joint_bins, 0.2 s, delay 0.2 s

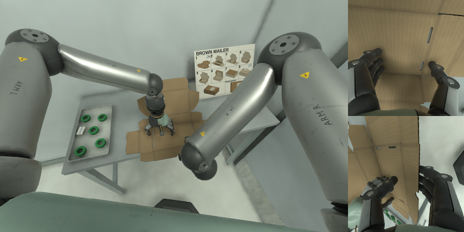R joints 104 -4 -130 134 -70 -49 32, 403 -22 39, 58 17 -79, -76 -23 -61, 39, tips 0 -28 145, 23 28 147, 0 28 147, -23 28 147. L joints 103 24 -123 105 -60 4 96, 492 124 19, 1 -1 -100, -30 95 -1, 102, tips 0 61 145, 23 -59 146, 0 -59 147, -23 -58 147. Torso joints 697. Base. Camera 127 8 618, 62 7 -78, 12 -99 0

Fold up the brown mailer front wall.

133 129 132 128 125 130 128 49 128 128 128 128 127 128 128 127 128 128 127 128 128 128 128 128 128 128 128 174 128 127 128 128 128 128 128 128 128 128 128 128 128 128 128 128
